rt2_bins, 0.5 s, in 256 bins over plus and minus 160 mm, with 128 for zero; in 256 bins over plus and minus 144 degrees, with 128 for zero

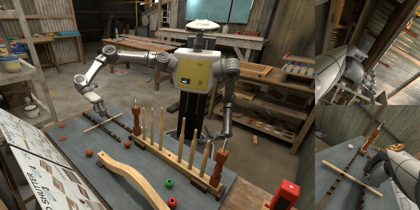R 585 -439 844, 11 27 -96, 34 89 29, 18, tips 16 33 134, 26 68 136, 7 68 135, -11 44 72. L 259 138 635, 32 -56 77, -84 22 50, 104, tips 9 10 133, 25 -112 135, 6 -113 135, -11 -113 131. Base. Camera 1268 165 1395, -82 -30 -49, -36 93 2

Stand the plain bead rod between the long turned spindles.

0 128 129 101 128 128 128 209 128 128 128 128 128 128 128 128 128 128 128 128 128 128 128 128 128 128 0 128 128 128 128 128 128 128 128 128 128 128 128 128 128 128
